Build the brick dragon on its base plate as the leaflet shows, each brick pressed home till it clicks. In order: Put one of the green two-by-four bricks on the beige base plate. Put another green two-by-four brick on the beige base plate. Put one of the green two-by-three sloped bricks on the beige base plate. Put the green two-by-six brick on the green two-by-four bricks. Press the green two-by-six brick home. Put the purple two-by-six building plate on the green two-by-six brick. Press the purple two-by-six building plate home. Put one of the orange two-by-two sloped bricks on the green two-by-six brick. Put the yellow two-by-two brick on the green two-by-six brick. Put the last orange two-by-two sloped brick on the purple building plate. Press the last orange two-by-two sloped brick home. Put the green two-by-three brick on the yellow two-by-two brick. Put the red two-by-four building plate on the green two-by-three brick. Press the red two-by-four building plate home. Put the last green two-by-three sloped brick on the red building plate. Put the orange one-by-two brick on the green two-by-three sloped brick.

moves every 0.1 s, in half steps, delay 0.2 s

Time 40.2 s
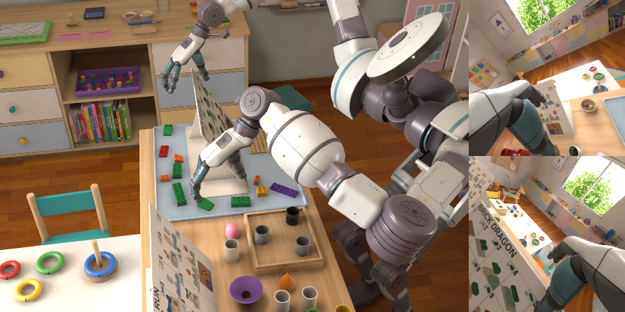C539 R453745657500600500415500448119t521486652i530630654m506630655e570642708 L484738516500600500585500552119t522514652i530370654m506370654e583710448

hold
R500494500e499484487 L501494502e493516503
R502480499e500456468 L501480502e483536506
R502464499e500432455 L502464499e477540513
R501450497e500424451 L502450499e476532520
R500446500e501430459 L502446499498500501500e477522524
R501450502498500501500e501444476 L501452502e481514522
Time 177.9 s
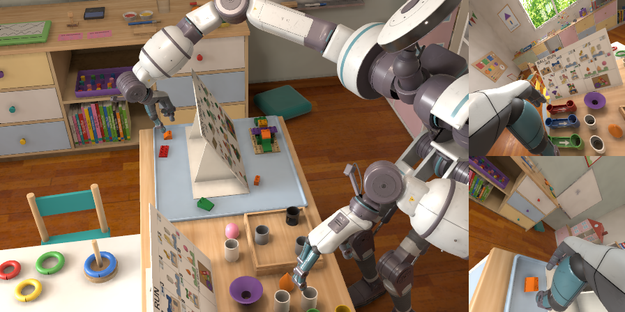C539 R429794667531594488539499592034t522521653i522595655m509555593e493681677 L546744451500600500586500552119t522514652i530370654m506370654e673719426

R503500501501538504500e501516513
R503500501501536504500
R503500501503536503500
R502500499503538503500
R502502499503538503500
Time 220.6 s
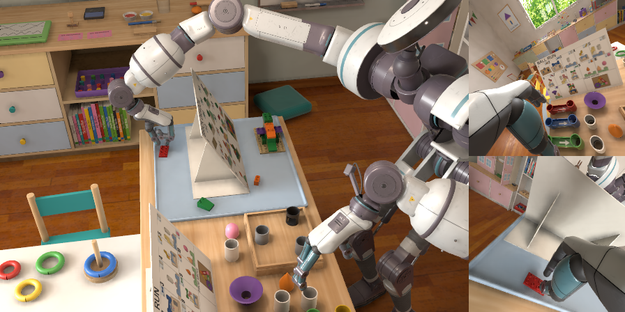C539 R427796641500600500600500499002t522542653i524574655m509554593e488685665 L546744451500600500586500552119t522514652i530370654m506370654e673719426

R499528503
R500520500
R499512498501500502500
R500506500
hold
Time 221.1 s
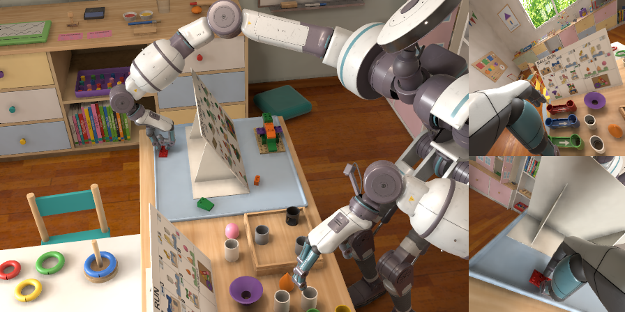C539 R427803642501600500600499498002t522542653i524574655m509554593e487689665 L546744451500600500585500552119t522514652i530370654m506370654e673719426

hold
hold
R500502500
R500504500
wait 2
R509504495
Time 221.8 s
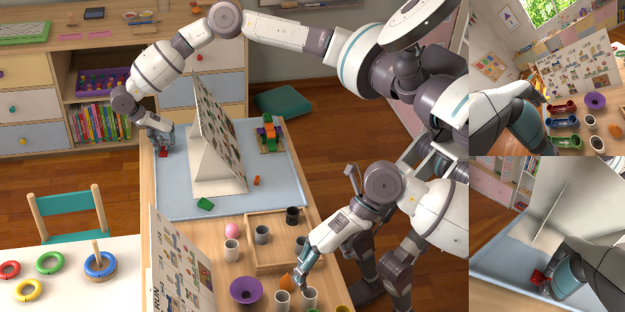C539 R427804642500600500600500498002t522542653i524574655m509554593e487689665 L546744451500600500586500552119t522514652i530370654m506370654e673719426

R516504492
R520504490i499501501
R518502491
R512500493
R504494499
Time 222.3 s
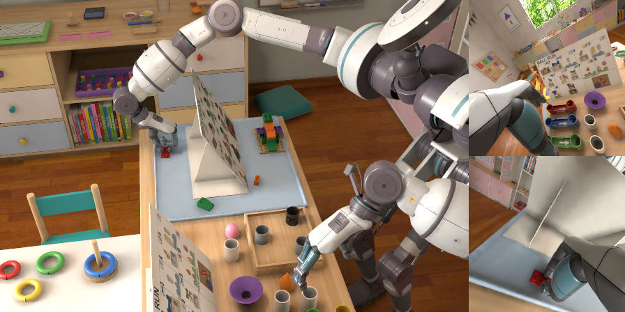C539 R430805641500600500600500498003t522541653i524574655m509554593e488688666 L546744451500600500586500552119t522514652i530370654m506370654e673719426

R501484502
R500472500
R500468500i500499499
R500470500
R500484500
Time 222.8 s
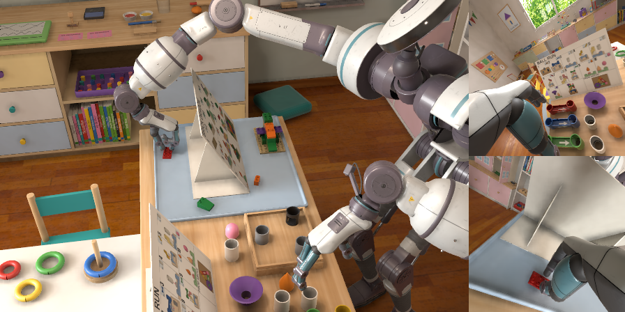C539 R431800640500600500600500498003t522542653i524575656m509554593e489685667 L546744451500600500586500552119t522514652i530370654m506370654e673720426

hold
hold
R500500500
hold
R500492500
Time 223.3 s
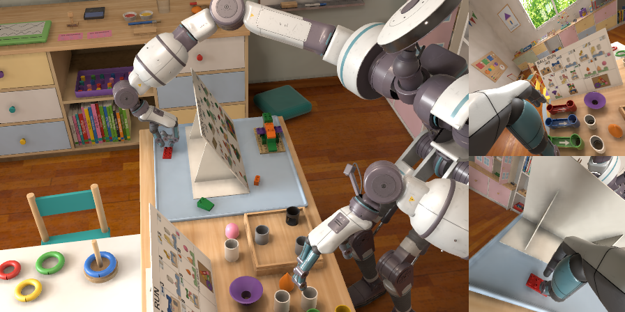C539 R431798640500600500600500498002t522542653i524574655m509554593e490683668 L546744451500600500586500552119t522514652i530370654m506370654e673719426

R500482500
R500472500
R500464500
R500468500
R502484499
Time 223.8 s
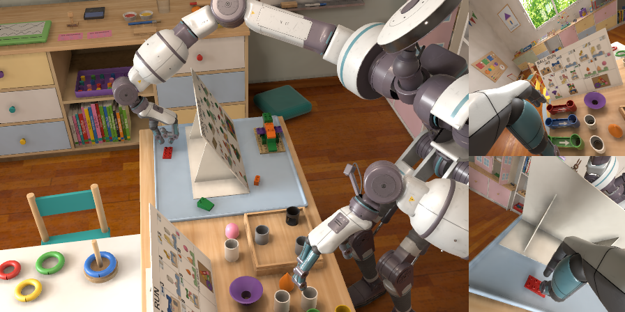C539 R431793640500600500600500498002t522542653i524574655m509554593e490681669 L546744451500600500586500552119t522514652i530370654m506370654e673719426

hold
R498500501
R498500501
hold
Ri500501500
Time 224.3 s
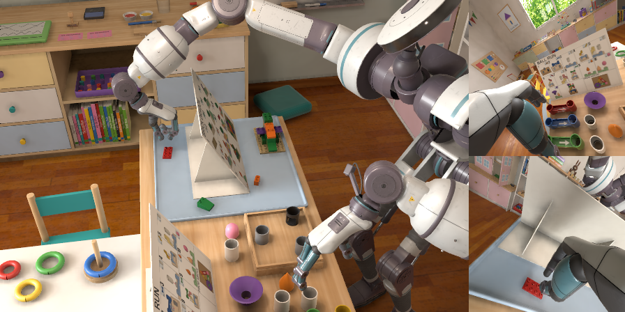C539 R431790640500600500600500498002t522542653i524574655m509554593e491678669 L546744451500600500586500552119t522514652i530370654m506370654e673719426

Rt499494502i499509502
Rt499478503i498526503
Rt500462502i498539501
Rt501457498i499541497
Rt501465496i500531495
Rt500479496
